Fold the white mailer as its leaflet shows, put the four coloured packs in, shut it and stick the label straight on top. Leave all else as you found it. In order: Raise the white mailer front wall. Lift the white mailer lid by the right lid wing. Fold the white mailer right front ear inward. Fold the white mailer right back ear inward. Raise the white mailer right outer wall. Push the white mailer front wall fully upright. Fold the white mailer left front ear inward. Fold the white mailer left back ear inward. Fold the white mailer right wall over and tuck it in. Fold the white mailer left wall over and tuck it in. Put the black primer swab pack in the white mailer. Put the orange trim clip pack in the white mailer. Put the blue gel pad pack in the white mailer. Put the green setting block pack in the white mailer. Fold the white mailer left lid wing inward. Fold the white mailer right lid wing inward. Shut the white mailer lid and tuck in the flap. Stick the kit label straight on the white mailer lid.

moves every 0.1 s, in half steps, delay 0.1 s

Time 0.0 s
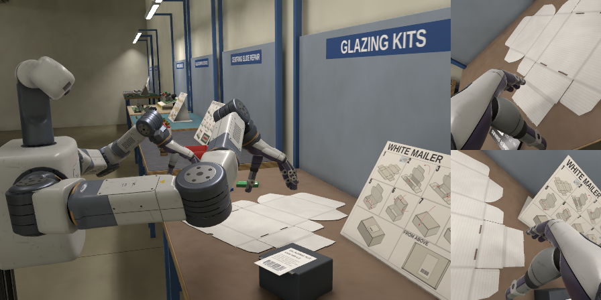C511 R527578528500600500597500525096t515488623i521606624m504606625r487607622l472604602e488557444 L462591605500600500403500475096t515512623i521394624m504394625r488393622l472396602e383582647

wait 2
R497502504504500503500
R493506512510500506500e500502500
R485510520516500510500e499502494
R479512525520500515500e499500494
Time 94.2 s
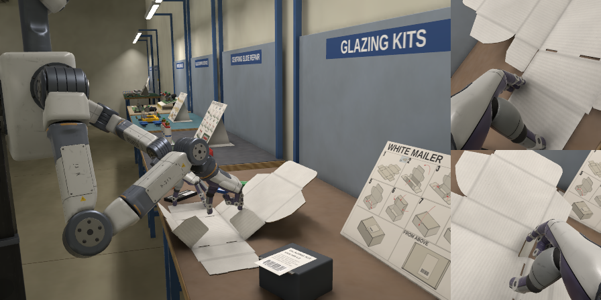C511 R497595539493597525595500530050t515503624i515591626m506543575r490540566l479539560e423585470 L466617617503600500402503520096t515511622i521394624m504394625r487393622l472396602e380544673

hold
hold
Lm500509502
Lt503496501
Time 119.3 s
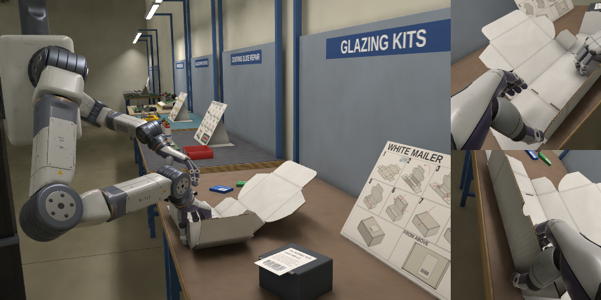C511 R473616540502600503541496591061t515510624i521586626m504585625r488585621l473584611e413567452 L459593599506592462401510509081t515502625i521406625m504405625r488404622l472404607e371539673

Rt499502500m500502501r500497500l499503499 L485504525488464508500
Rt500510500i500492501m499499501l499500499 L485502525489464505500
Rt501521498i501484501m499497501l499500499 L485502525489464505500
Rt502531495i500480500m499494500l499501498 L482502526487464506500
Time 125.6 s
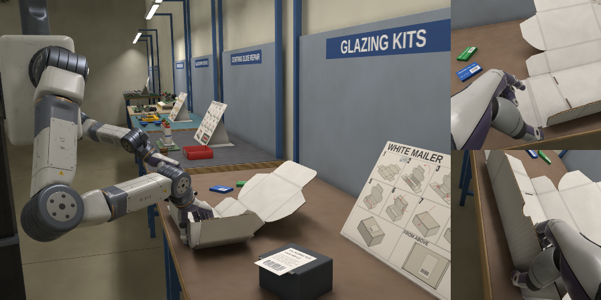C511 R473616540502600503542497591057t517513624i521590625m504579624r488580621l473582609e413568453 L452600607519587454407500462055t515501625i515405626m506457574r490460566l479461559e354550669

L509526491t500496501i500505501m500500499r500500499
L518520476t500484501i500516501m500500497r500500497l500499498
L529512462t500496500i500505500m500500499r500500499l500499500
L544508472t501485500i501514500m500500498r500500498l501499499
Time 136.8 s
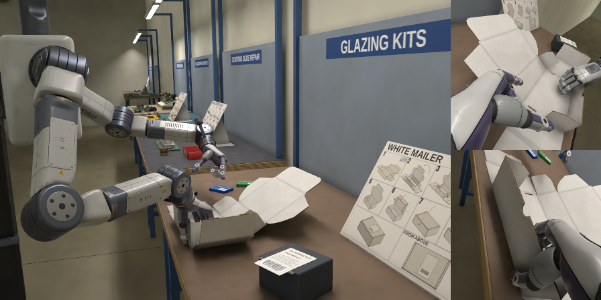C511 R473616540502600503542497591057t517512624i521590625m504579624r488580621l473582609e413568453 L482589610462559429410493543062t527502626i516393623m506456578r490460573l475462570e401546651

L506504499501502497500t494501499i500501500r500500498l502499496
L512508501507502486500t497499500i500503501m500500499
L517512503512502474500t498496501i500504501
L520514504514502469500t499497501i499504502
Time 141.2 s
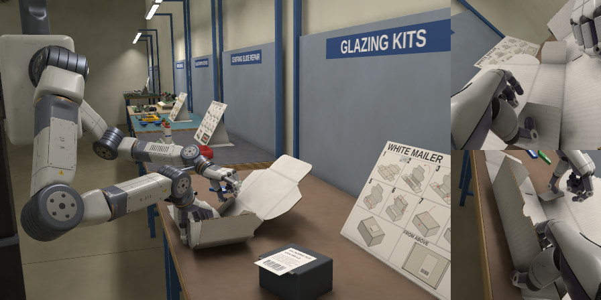C511 R473616540502600503542497591057t517512624i521590625m504579624r488580621l473582609e413568453 L503605580543587475444548568027t516482606i516424607m506457575r490460566l478461560e395563635

L528538489508496521500
L525540493507496519500
L520536495505498515500t501500500
L505506502501500502500
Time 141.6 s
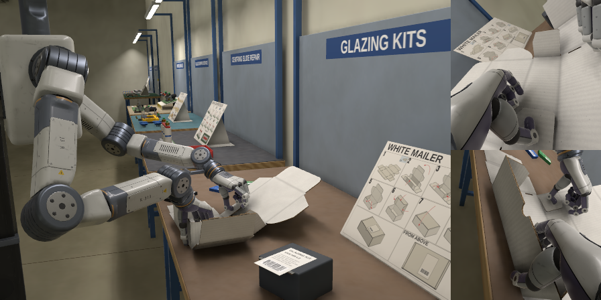C511 R473616540502600503542497591057t517512624i521590625m504579624r488580621l473582609e413568453 L508612578530593480435535568027t516482606i516424607m506457575r490460566l478461560e405558629

L491474509495502489500
L480458518491502482500
L474462524491504480500t500501501e450518544
L472468531491504480500e449516542
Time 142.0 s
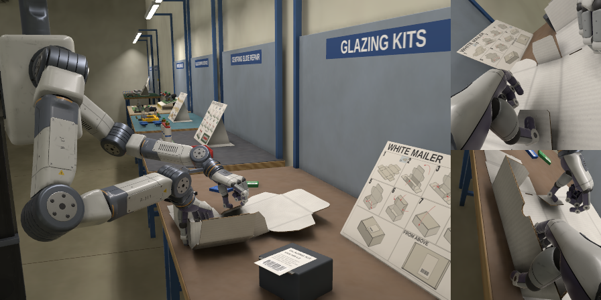C511 R473616540502600503542497591057t517512624i521590625m504579624r488580621l473582609e413568453 L506609579534591478438539568027t516482606i516424607m506457575r490460566l478461560e401560632

L475474536494504483500
L478484542502500486500
L480494547506498490500t500500499
L485494552509498496500
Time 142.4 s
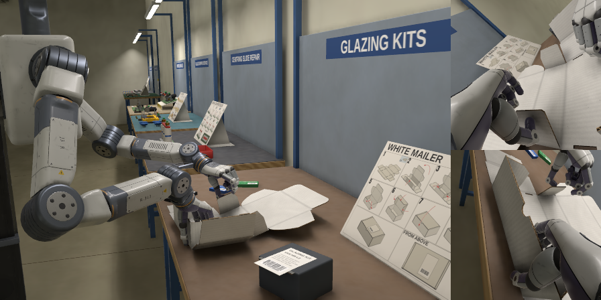C511 R473616540502600503542497591057t517512624i521590625m504579624r488580621l473582609e413568453 L500602586545586475445549568028t516483607i516424607m506457575r490460566l478461560e391563640

L486488551509498500500
L484470541502496508500
L478456533491496518500
L482464524484498527500
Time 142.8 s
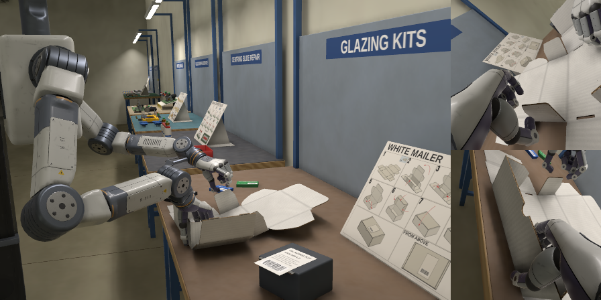C511 R473616540502600503542497591057t517512624i521590625m504579624r488580621l473582609e413568453 L496598596546587480443546568028t516483606i516424607m506457575r490460566l478461560e385560648

L491482518481498531500
L496496515482496533500
L496498515480496534500
L494498516480496534500
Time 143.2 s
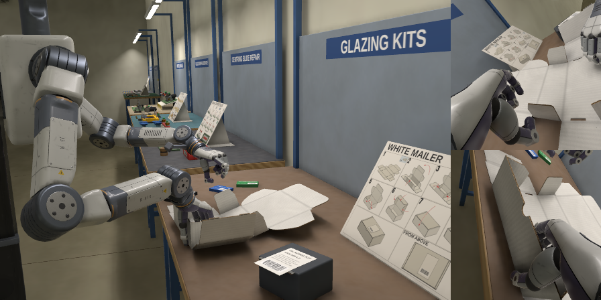C511 R473616540502600503542497591057t517512624i521590625m504579624r488580621l473582609e413568453 L491593600528591470433541562028t516483606i516424607m506457575r490460566l478461560e386556653

L493498514480496534500
L493498514482496533500
L495498513482496533500
L496498515480496534500
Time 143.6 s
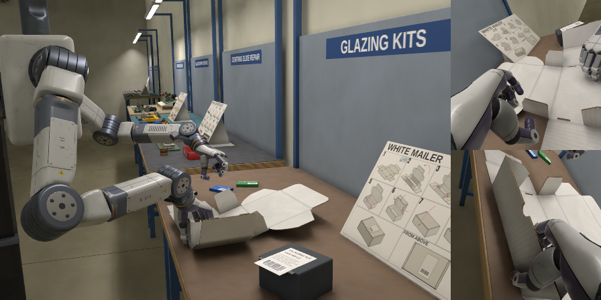C511 R473616540502600503542497591057t517512624i521590625m504579624r488580621l473582609e413568453 L488592603507590457422532554028t516483606i516424607m506457575r490460566l478461560e388553654

L494500516480496534500e520484504
L494500516482496533500
L493500514482496533500
L493500514480498534500
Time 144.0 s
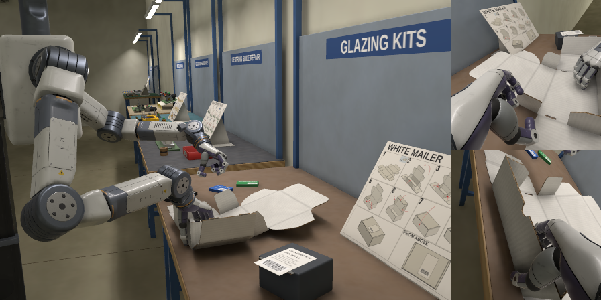C511 R473616540502600503542497591057t517512624i521590625m504579624r488580621l473582609e413568453 L485591606487583445414519548028t516483606i516424607m506457575r490460566l478461560e392550655

L493500514480498534500
L493502514480496534500
L493500514483496530500
L498502510490498520500
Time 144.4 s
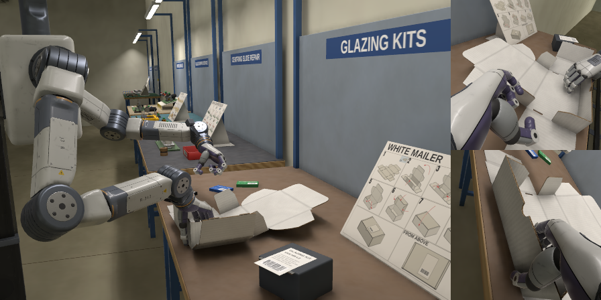C511 R473616540502600503542497591057t517512624i521590625m504579624r488580621l473582609e413568453 L482589608470569434411504544027t516483606i516424607m506457575r490460566l478461560e395549653

hold
hold
L504502500
Li500499500
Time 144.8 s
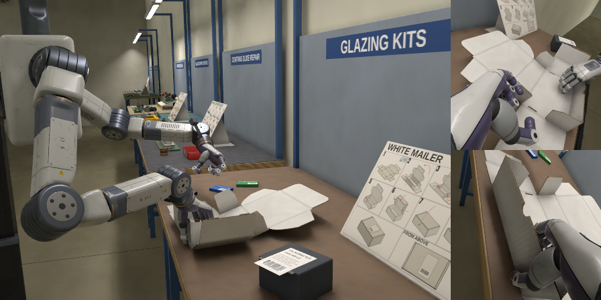C511 R473616540502600503542497591057t517512624i521590625m504579624r488580621l473582609e413568453 L481589609465563431410498543027t516483606i516424607m506457575r490460566l478461560e397548653

Lt513493503i500492504m500500505r500500502
Lt538475502i501473509m499489531r500500517l500501506
Lt550455491i505449500m497446550r496473548l496492530
Lt539440475i507445486m498403529r493421546l487457543
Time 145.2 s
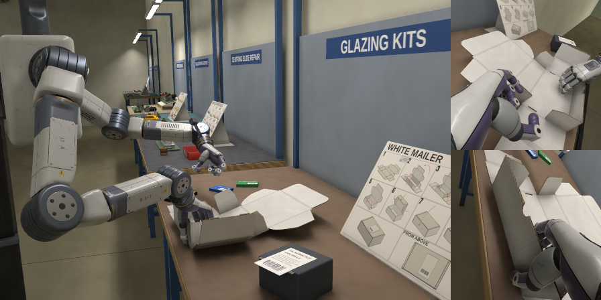C511 R473616540502600503542497591057t517512624i521590625m504579624r488580621l473582609e413568453 L481589609465563431410498544026t531476610i516414613m506457584r490461570l478461561e397548653

Lt509439467i508465484m500403495r493402516l479427525
Lt489455474i507485489l482429497
Lt489477484i504494495l495459485
Lt490491494i502496496m500495494r500490491l500484488
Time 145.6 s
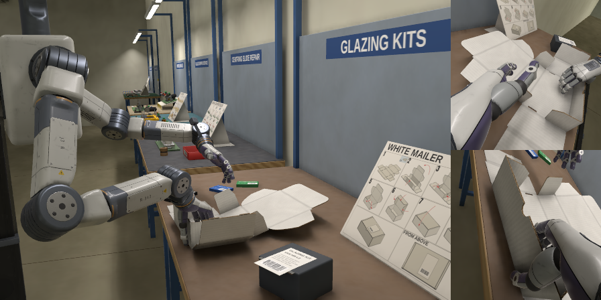C511 R473616540502600503542497591057t517512624i521590625m504579624r488580621l473582609e413568453 L481589609465563431410498544035t567406579i525360601m504352608r483368609l459395599e397548653

L508506498t494497499r500493493l502493494
L523522487498500510500i500498498
L538536473493500519500i500498497
L545542468492500521500t499500501r500499499
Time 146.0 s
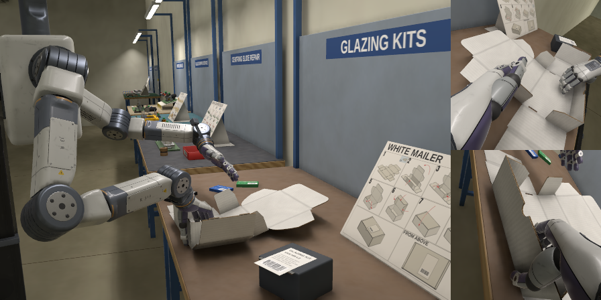C511 R473616540502600503542497591057t517512624i521590625m504579624r488580621l473582609e413568453 L482590608464562430410496544029t557397574i526358599m504347602r483356599l460378586e399548651

L543540469495500518500
L528536471497500517500
L510532473498500514500
L497530479500500504500i501498497
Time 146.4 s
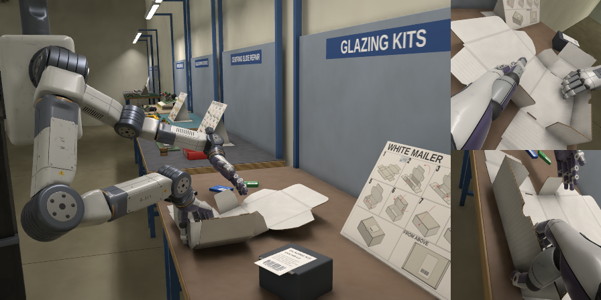C511 R473616540502600503542497591057t517512624i521590625m504579624r488580621l473582609e413568453 L489598601456553428411486544029t556397575i526359600m504347602r483355598l460377586e414544635

L485520487504500489500
L476512491508500479500
L470508492509498472500e417544563
L471508490510498469500
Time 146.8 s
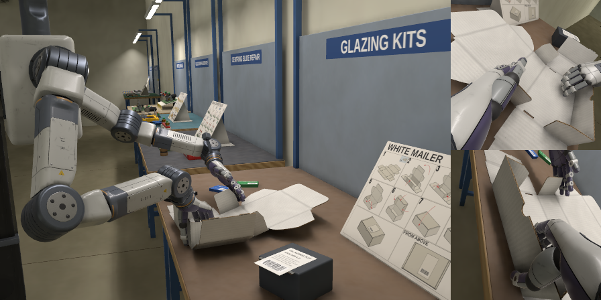C511 R473616540502600503542497591057t517512624i521590625m504579624r488580621l473582609e413568453 L485602598458557429411490544029t556397575i527359600m504347602r483355598l460377586e408550639

L473510489511500466500
L475512490511500466500
L476516491511500466500
L479516492511500466500
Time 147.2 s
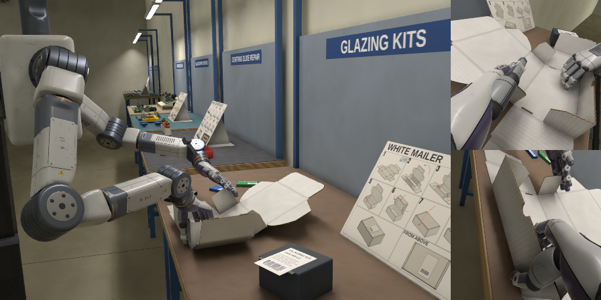C511 R473616540502600503542497591057t517512624i521590625m504579624r488580621l473582609e413568453 L479604596475571434410509543029t556397575i527359600m504347602r482355597l460377586e392557648

L479518492511500466500
L479522492512500465500
L481524492512500465500
L481526493511500466500r500501502
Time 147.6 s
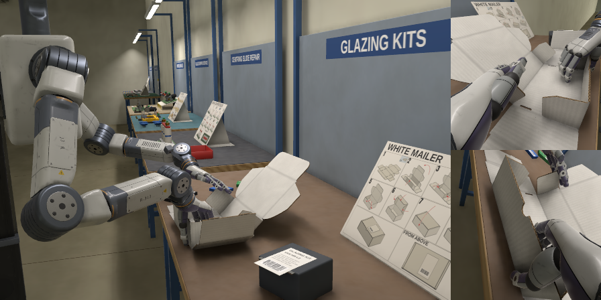C511 R473616540502600503542497591057t517512624i521590625m504579624r488580621l473582609e413568453 L474607594495580440415528545029t556397575i527359600m504347602r482354596l460377586e379562650

L483530492511500466500r500502502
L486532493511500466500
L486534493511502466500r500503503
L487534495511500468500r500502503e461524474
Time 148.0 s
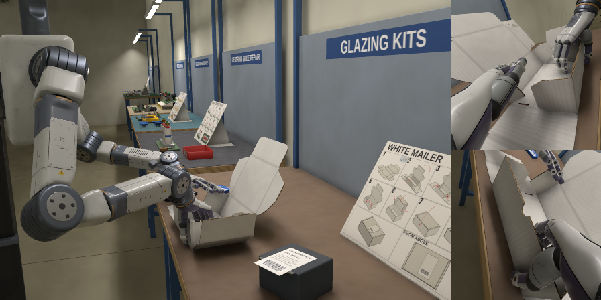C511 R473616540502600503542497591057t517512624i521590625m504579624r488580621l473582609e413568453 L471612593517583447425546548029t556397575i527359600m504347602r482354596l460377586e369568646

L489532496510500475500r500503503
L491530495506500484500r500503504
L495526494r500504505
L497524495500500500500
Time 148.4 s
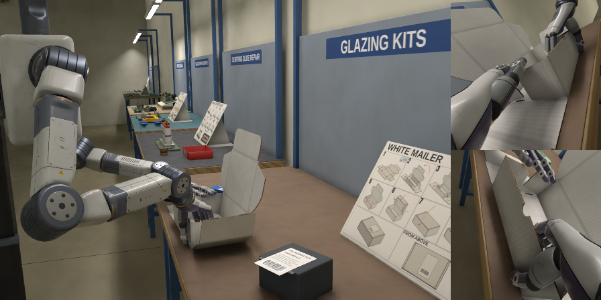C511 R473616540502600503542497591057t517512624i521590625m504579624r488580621l473582609e413567453 L468617592534581452435557551029t556397575i527359600m504347602r482354596l460377586e361573641

L497524495t499499500
L496526495r499506507
L496524497t502501502r499507508
Lr498507508
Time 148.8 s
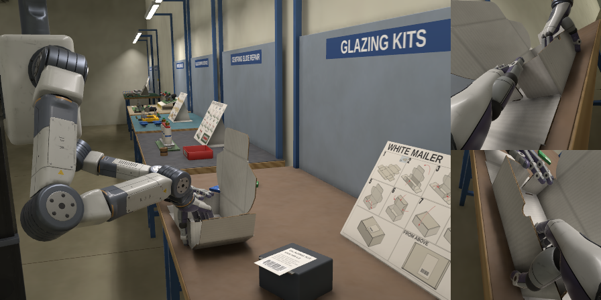C511 R473616540502600503542497591057t517512624i521590625m504579624r488580621l473582609e413567453 L467619591536580452437559551025t551393572i527359600m504347602r484352594l460377586e360574639

Lt506504503
Lt508505503r497507508
R500526496 Lt505504503r497508508
R503502496t498498500m500505501r500502500l500502500 Lt507505504r496508509
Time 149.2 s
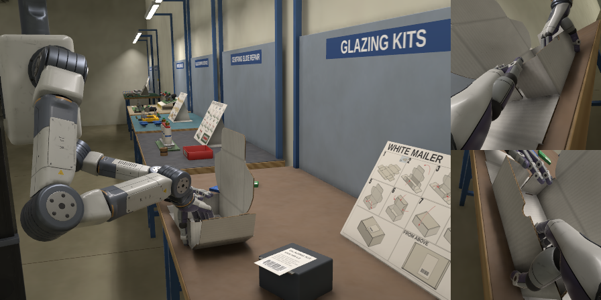C511 R473616540502600503542497591057t517512624i521590625m504579624r488580621l473582609e413568453 L467619591536580452437559550025t551393572i527359600m504347602r484353595l460377586e359574639

R504470500t498496500m500507501r500505500l500505500 Lt506504504r496508509
R504430505t499490500i500502500m500511501r500512500l501508500 Lt507505505
R501400502t499494500i500501500m500505500r500507500l500506500e527490492 L498522501t506505505r495509510
R499392489504496500500t500489500i500508500m500510500r500511500l500509497e526480479 Lt507505504
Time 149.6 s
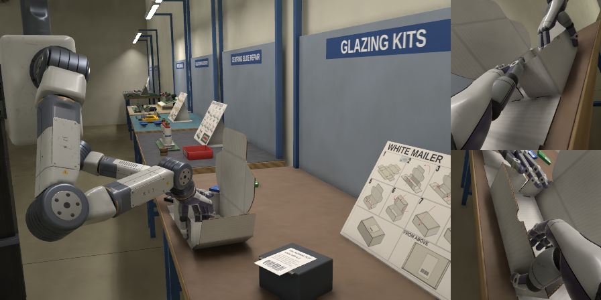C511 R474610540501600500542499591065t515508624i521588625m504587625r488586621l472588609e416567452 L467619591536580452437559550027t554395573i527359600m504347602r484353595l460377586e359574639

R506396480510490498500t500496500i500503500m500503500r500504500l500504499e525468464 Lt507506504r495509509
R518406467516484497500t500490500i500509500m500509500r500510500l500508497e516454450 Lt507506504r495510510
R525416459523480493500t500496500i500504500m500504500r500504500l499505498 Lt508506505r495509509
R530428455528480493500t500491499i500509499m500510500r500508500l499508496 Lt506505504r495509509
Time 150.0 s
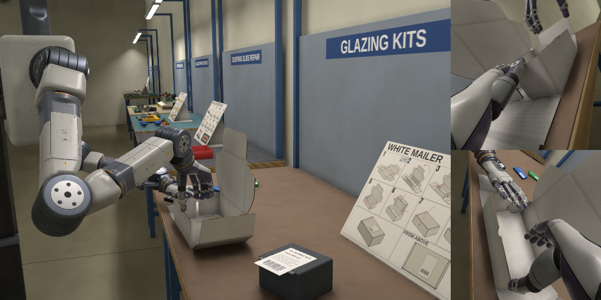C511 R474587536503600507536492593081t515499624i521595626m504594625r488596622l473595607e420560445 L467619591536580452437559550027t553395574i527359600m504347602r483355597l460377586e359574639

R532440452530480493500t500496500i500503500m500505500r500504500l500505498 Lt507505504
R537456452532482494500t500493499i500506499m500507500r500507500l500506497e470490483
R538470453532486494500 Lt508505503r496509509
R540486453535488495500
